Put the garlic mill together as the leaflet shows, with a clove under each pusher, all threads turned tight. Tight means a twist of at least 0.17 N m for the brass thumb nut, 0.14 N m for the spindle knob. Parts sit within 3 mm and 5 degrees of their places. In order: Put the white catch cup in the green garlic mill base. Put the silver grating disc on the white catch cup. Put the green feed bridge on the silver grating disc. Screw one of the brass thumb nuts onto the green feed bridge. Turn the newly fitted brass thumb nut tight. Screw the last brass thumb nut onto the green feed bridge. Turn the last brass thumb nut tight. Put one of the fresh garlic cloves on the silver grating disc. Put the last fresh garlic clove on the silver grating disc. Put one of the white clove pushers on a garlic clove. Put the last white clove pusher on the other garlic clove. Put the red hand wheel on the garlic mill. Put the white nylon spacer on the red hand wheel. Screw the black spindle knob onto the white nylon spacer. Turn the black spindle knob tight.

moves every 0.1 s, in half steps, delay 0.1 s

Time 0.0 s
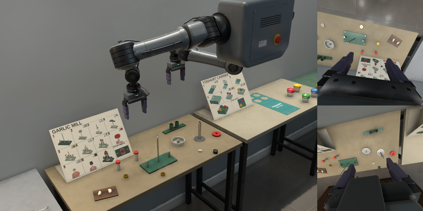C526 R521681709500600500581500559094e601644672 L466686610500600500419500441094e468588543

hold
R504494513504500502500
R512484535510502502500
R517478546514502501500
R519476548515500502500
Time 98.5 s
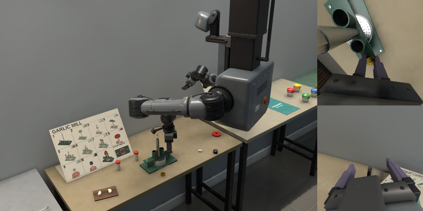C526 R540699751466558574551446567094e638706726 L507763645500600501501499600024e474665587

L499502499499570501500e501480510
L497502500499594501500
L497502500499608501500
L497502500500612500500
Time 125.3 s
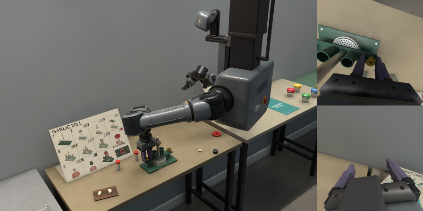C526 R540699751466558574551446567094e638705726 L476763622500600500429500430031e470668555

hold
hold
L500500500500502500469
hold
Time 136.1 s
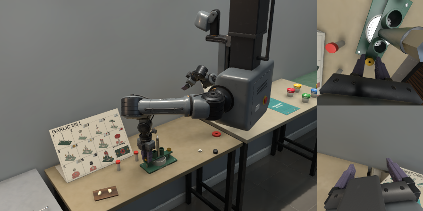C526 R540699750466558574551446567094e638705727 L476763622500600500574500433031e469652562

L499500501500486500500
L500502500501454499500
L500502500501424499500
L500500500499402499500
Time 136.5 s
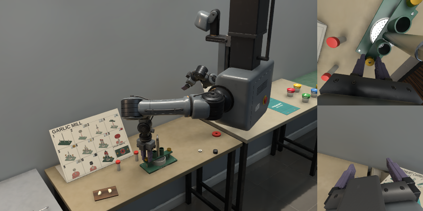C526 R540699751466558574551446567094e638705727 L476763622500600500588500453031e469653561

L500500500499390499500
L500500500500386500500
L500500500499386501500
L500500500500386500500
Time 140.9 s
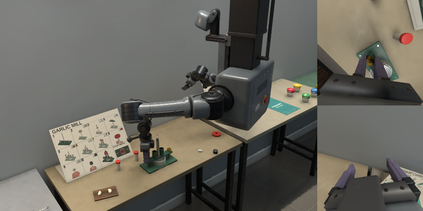C526 R540699750466558574551446567094e639705727 L476763622500600500520500598024e469656560

L501502499500616500500e501476516
L501502499500614500500
L501502499500614500500e500496503
L501502499500614500500e500508497
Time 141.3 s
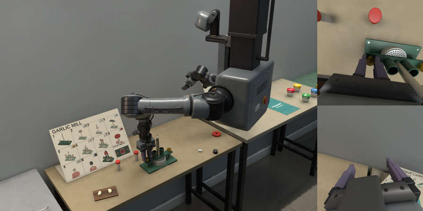C526 R540699751465558574551446567094e638705727 L476763622500600500588500547024e469651563

L500502500500614500500
L500502500500616500500e500504500
L500502500500616500500
L500502500500596500500e500504500
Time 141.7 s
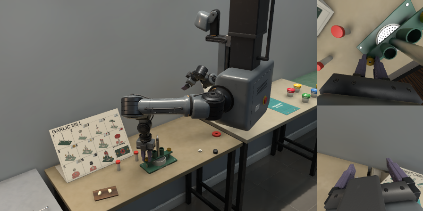C526 R540700750466558574551446567094e638705727 L476763622500600500592500461024e469651562

L500502500500552500500
hold
hold
L500502500500498500510
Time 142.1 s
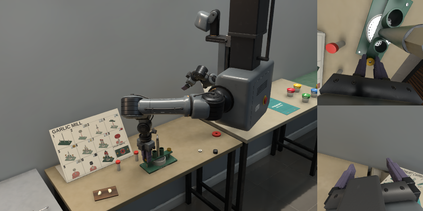C526 R540699750465558574551446567094e638705727 L476763622500600500574500433024e469651562

L500502500500498500507
hold
hold
L500500500500498500500
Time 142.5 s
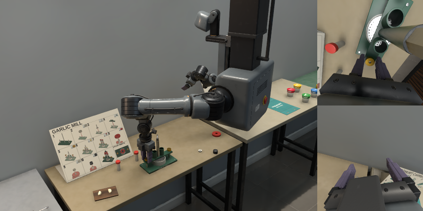C526 R540699750466558574551446567094e638705727 L476764622500600500574500433031e469652562

L500498500500472500500
L500500500500436500500
L500500500500408500500
L500500500500394500500
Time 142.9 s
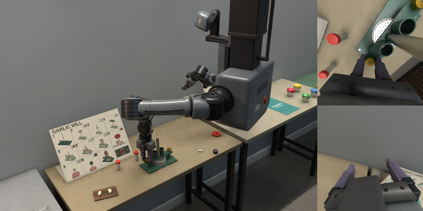C526 R540699750466558574551446567094e638705727 L476764622500600500592500461031e469653561

L500500500500388500500
L500500500500384500500e502518496
L500500500500386500500
L500500500500386500500
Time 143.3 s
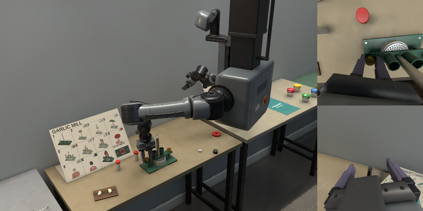C526 R540699750466558574551446567094e638705727 L476763622500600500590500544031e469658559

L500502500500384500500
L500500500500386500500e502516496
L500500500499386501500
L499498501500386500500
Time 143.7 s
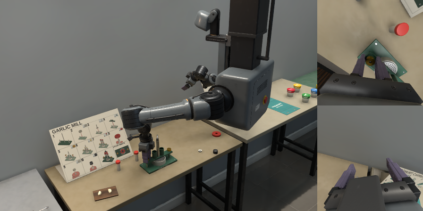C526 R540700750466558574551446567094e639705727 L476764622500600500523500597031e469662557

L500500500500386500500
L501500499500386500500e502512496
L500500500500384500500
L499500501500384500500
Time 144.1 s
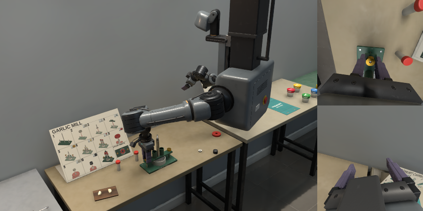C526 R540700750466558574551446567094e638705727 L476764622500600500440500580031e470666555

L500502500500386500500e500498503
L501500499500386500500
L500498500500386500500e501504501
L501502499500386500500e498492504
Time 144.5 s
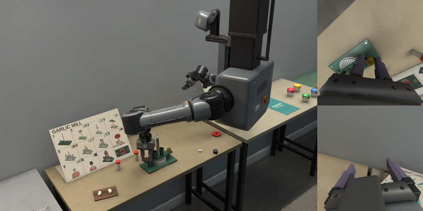C526 R540699750465558574551446567094e638705727 L476764622500600500400500504031e470667555

L500500500500386500500
L499498501500388500500
L500500500500424500500
L500502500500472500500
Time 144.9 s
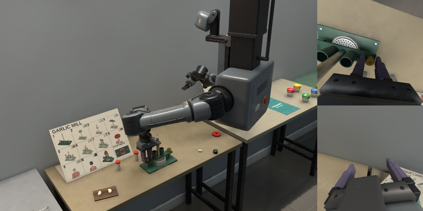C526 R540699750466558574551446567094e638705727 L476763622500600500429500429031e470668555

L500500500
L500500500500500500500
L500500500500500500469
L500500500
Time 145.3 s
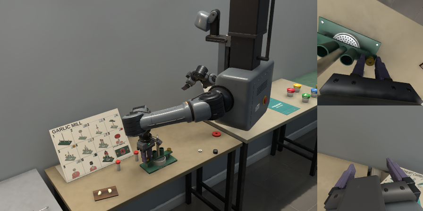C526 R540699750466558574551446567094e638705727 L476764622500600500434500425031e470669554

hold
hold
hold
hold
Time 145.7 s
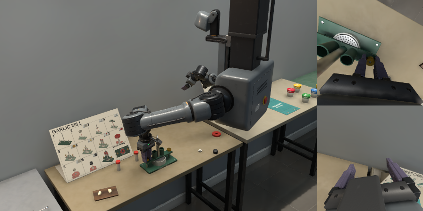C526 R540699750466558574551446567094e638705727 L476764622500600500434500425024e470669555

L500500500500502500500
L500500500500528500500
L500498500500564500500e497484503
L501498501500590500500
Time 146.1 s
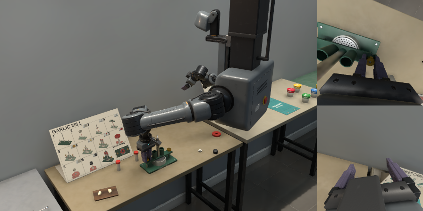C526 R540699750466558574551446567094e638705727 L476764622500600500423500437024e470668555

L501498501500606500500
L501498501500612500500e497482505
L501498501500614500500
L501498501500616500500
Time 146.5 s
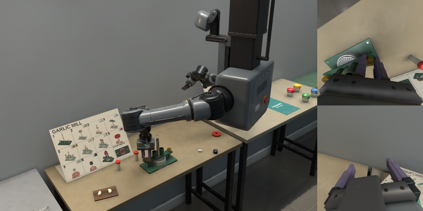C526 R540699750466558574551446567094e638705727 L476764622500600500401500512024e470665556

L501498501500616500500e497478508
L501498501500614500500
L501498501500614500500
L501498501500614500500e498478510
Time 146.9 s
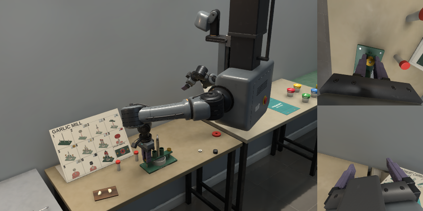C526 R540700750466558574551446567094e638705727 L476764622500600500446500584024e469661557

L501498501500614500500
L501498501500616500500
L501498501500616500500e499474511
L501498501500614500500
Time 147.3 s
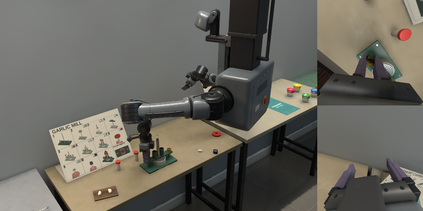C526 R540699750465558574551446567094e638705727 L476764622500600500531500595024e469657559

L501498501500614500500
L503498500500614500500
L501498499500616500500e500494503
L500498500500614500500
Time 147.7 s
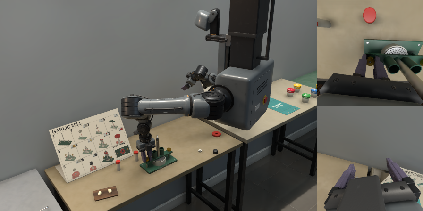C526 R540700750466558574551446567094e639704727 L476764622500600500593500537024e469652562

L500498500500614500500e499502499
L500498500500616500500
L500498500500612500500e499500499
L500498500500574500500e500510494
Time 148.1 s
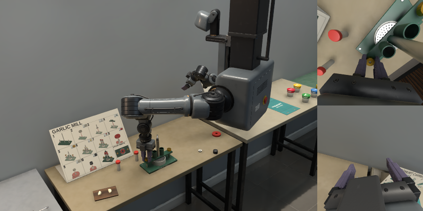C526 R540699750466558574551446567094e638705727 L476764622500600500588500452024e469652562

L500498500500530500500
hold
hold
hold
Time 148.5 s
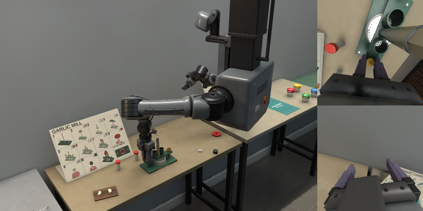C526 R540699750465558574551446567094e638706727 L476764622500600500574500433024e469653562

hold
hold
L500496500
hold
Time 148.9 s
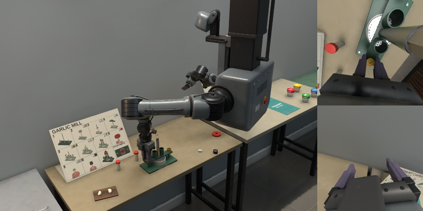C526 R540699750466558574551446567094e638706727 L476764622500600500574500433024e469653562

hold
L500496500500500500510
L500496500500500500507
hold
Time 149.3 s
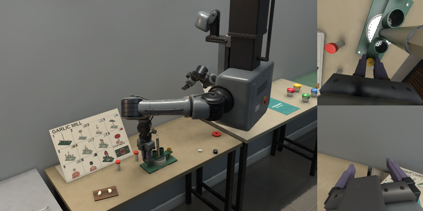C526 R540699750466558574551446567094e638706727 L476764622500600500574500433024e469653562

hold
hold
hold
L501502499500486500500
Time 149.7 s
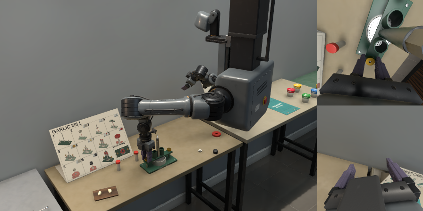C526 R540699750465558574551446567094e638706727 L476763622500600500574500433031e469653562

L500500500500454500500
L500498500500424500500
L500498500501406501500
L501502499500398500500
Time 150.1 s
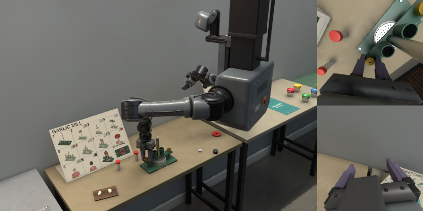C526 R540699750466558574551446567094e638706727 L476763622500600500595500469031e469655560

L500502500500396500500e500512492
L500500500500396500500
L499498501500396500500
L500500500500394500500
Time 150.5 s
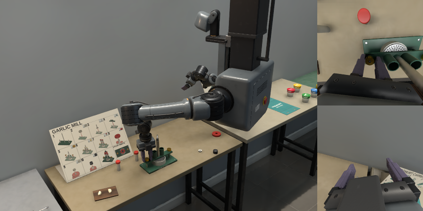C526 R540699750466558574551446567094e638706727 L476763622500600500588500547031e469658558

L500500500500394500500
L501500499500396500500
L500500500500394500500e502510493
L500500500500394500500
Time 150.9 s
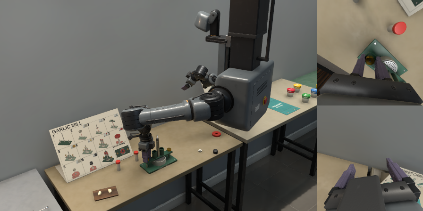C526 R540699750465558574551446567094e638706727 L476763622500600500527500596031e469663556

L500502500500396500500
L500502500500396500500
L500500500500394500500
L500500500501410499500e502508496
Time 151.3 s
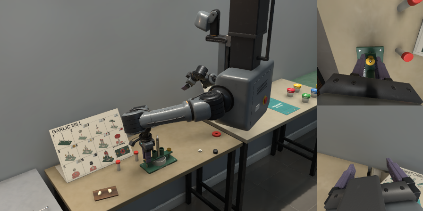C526 R540700750466558574551446567094e638705727 L476763622499600500449500586031e470666555

L500500500500454500500
L499500499500488500500
hold
L500500500500500500500
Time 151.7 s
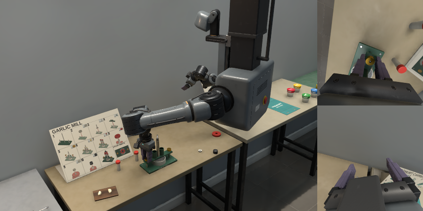C526 R540699750466558574551446567094e638705726 L476763622500600501425499567031e470667554

hold
hold
hold
hold
